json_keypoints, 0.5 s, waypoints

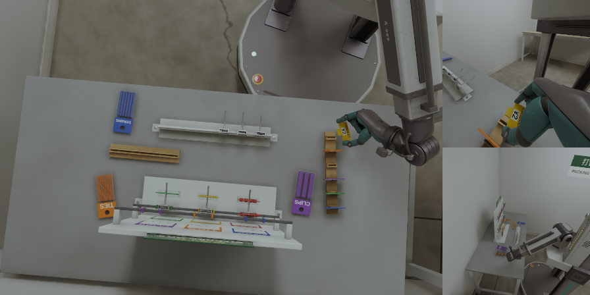R 400 120 811, 36 -47 -81, -83 -55 -5, 28, tips 15 12 122, 15 78 123, 7 32 70, -8 28 65, -17 31 56. Base. Camera 689 -154 2066, -9 -3 -99, -35 94 0
{"arm": {"points": [357.8, 176.0, 907.9, 420.5, 133.2, 812.0, 380.3, 106.7, 809.6], "thumb": [15.3, 11.9, 122.4], "index": [15.3, 77.6, 123.2], "middle": [6.9, 32.5, 70.0], "ring": [-8.3, 28.2, 64.5], "little": [-16.8, 30.7, 55.8]}, "base": [0.0, 0.0, 0.000]}

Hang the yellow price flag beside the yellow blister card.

{"arm": {"points": [407.5, 174.2, 915.1, 505.5, 141.1, 852.0, 482.9, 126.3, 833.3], "thumb": [15.4, 22.9, 120.3], "index": [16.3, 61.5, 121.0], "middle": [6.9, 32.5, 69.8], "ring": [-8.4, 28.4, 62.8], "little": [-16.4, 30.7, 57.5]}, "base": [-0.1, 0.0, 0.000]}
